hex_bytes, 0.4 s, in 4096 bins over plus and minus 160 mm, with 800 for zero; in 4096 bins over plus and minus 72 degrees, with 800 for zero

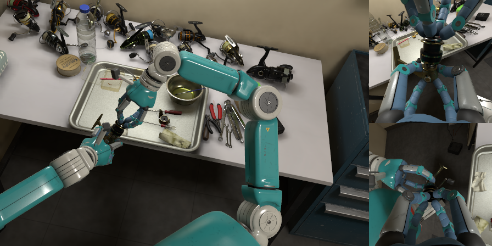R -52 860 706, -45 83 -32, 66 56 51, 8, tips 0 -10 120, 15 0 122, 0 11 120, -15 0 122. L -89 925 674, 33 54 77, 89 -46 -5, 28, tips 0 23 123, 25 0 123, 0 -19 122, -17 0 121. Camera 1097, 10 77 64, 99 -13 0

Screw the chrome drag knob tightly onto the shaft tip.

7FA7FE7F2800800800C9C8007528298D68008428008CD84372780083F800800800800800800E608007B37C07998007998008687A68748007AE
